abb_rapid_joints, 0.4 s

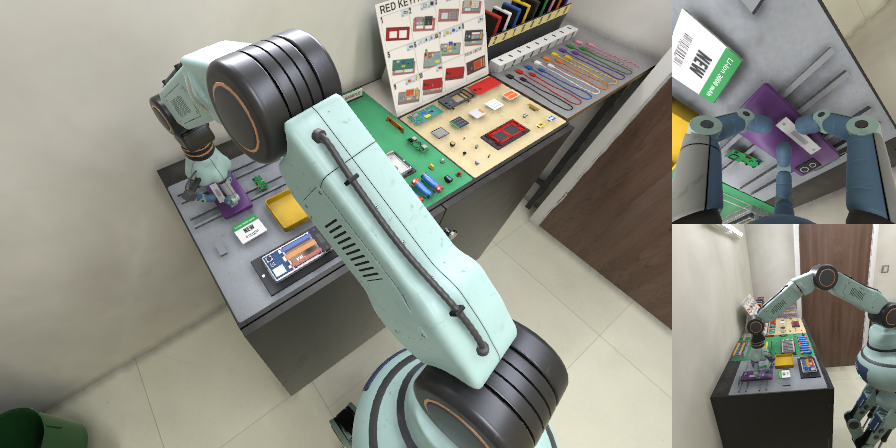R joints -10 47 72 -3 55 -4, 601 106 30, 0 -2 -100, 96 28 0, 29, tips 0 -23 132, 19 11 132, -20 11 132. Torso joints 304. Camera 30 169 643, 47 -33 -82, -57 -82 0
MoveAbsJ [-10.2,46.8,72.4,-2.5,55.2,-4.4], vmax, fine, tool0;
g_MoveTo 28.9;
Set_thumb [0.0,-22.7,132.2];
Set_index [19.2,11.1,131.9];
Set_middle [-19.5,11.2,132.2];
Set_torso [303.9];

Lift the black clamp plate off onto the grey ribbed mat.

MoveAbsJ [-8.0,37.0,91.3,-1.9,45.2,-31.4], vmax, fine, tool0;
g_MoveTo 34.9;
Set_thumb [0.0,-25.9,132.2];
Set_index [22.2,13.1,132.9];
Set_middle [-22.0,12.9,132.2];
